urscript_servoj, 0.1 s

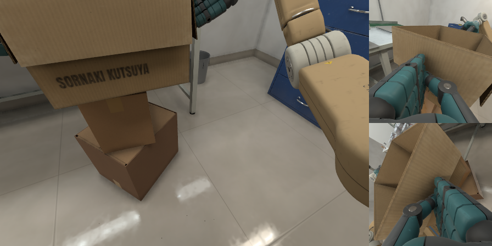R joints 94 60 59 95 -104 100, 780 -294 816, 30 77 -57, 36 -64 -67, 0, tips 0 11 180, 43 20 197, 14 20 197, -14 20 197, -43 20 197. L joints 79 50 83 99 -72 66, 799 139 803, 41 -88 -24, -88 -45 17, 0, tips 0 -13 179, 43 -24 197, 14 -24 197, -14 -24 197, -43 -24 197. Torso joints 25. Head -26 43. Camera 256 -37 910, 65 -32 -69, -44 -90 0
servoj([1.6483, 1.0463, 1.0243, 1.6496, -1.8153, 1.7395]) # right
rq_move(255) # right
set_thumb([0.000, 0.011, 0.180]) # right
set_index([0.043, 0.020, 0.197]) # right
set_middle([0.014, 0.020, 0.197]) # right
set_ring([-0.014, 0.020, 0.197]) # right
set_little([-0.043, 0.020, 0.197]) # right
servoj([1.3771, 0.8691, 1.4500, 1.7247, -1.2594, 1.1560]) # left
rq_move(255) # left
set_thumb([0.000, -0.013, 0.179]) # left
set_index([0.043, -0.024, 0.197]) # left
set_middle([0.014, -0.024, 0.197]) # left
set_ring([-0.014, -0.024, 0.197]) # left
set_little([-0.043, -0.024, 0.197]) # left
set_torso([0.025])
set_head([-0.4507, 0.7522])

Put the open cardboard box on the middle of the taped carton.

servoj([1.6995, 0.9561, 0.9618, 1.5397, -1.7468, 1.7288]) # right
set_thumb([0.000, 0.042, 0.156]) # right
set_index([0.043, -0.035, 0.174]) # right
set_middle([0.014, 0.016, 0.196]) # right
set_ring([-0.014, 0.016, 0.196]) # right
set_little([-0.043, -0.033, 0.176]) # right
servoj([1.5182, 0.7855, 1.1638, 1.6698, -1.3398, 0.9661]) # left
set_thumb([0.000, -0.040, 0.159]) # left
set_index([0.043, 0.006, 0.189]) # left
set_middle([0.014, -0.011, 0.195]) # left
set_ring([-0.014, -0.011, 0.195]) # left
set_little([-0.043, -0.017, 0.196]) # left
